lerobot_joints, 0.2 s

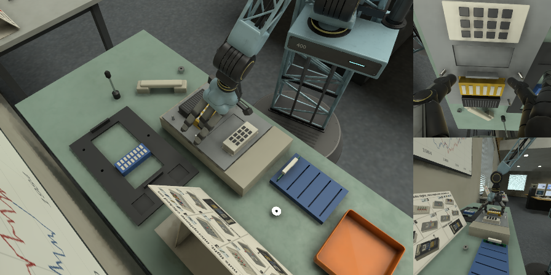R joints 0 26 -16 120 -8 36 7, 579 -191 112, -6 -20 -98, 96 -28 0, 113, tips 0 -69 176, 30 125 157, 0 67 179, -30 124 157. Torso joints 480. Base. Camera 1115 100 899, -46 -30 -84, -50 87 -3
{"j1.pos": 0.4, "j2.pos": 25.9, "j3.pos": -16.5, "j4.pos": 119.5, "j5.pos": -8.3, "j6.pos": 36.1, "j7.pos": 7.4, "grip.pos": 74, "thumb_x.pos": 0.0, "thumb_y.pos": -69.3, "thumb_z.pos": 176.1, "index_x.pos": 30.3, "index_y.pos": 124.6, "index_z.pos": 156.9, "middle_x.pos": 0.0, "middle_y.pos": 67.4, "middle_z.pos": 178.6, "ring_x.pos": -30.3, "ring_y.pos": 124.3, "ring_z.pos": 156.9, "t1.pos": 480.0, "forward.pos": 0.0, "left.pos": 0.0, "turn_left.pos": 0.0}

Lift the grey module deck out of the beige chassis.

{"j1.pos": 0.6, "j2.pos": 27.4, "j3.pos": -16.3, "j4.pos": 119.9, "j5.pos": -8.1, "j6.pos": 34.1, "j7.pos": 7.5, "grip.pos": 64, "thumb_x.pos": 0.0, "thumb_y.pos": -63.7, "thumb_z.pos": 176.2, "index_x.pos": 30.3, "index_y.pos": 124.2, "index_z.pos": 157.3, "middle_x.pos": 0.0, "middle_y.pos": 56.4, "middle_z.pos": 178.6, "ring_x.pos": -30.3, "ring_y.pos": 124.0, "ring_z.pos": 157.1, "t1.pos": 480.1, "forward.pos": 0.1, "left.pos": 0.0, "turn_left.pos": 0.0}
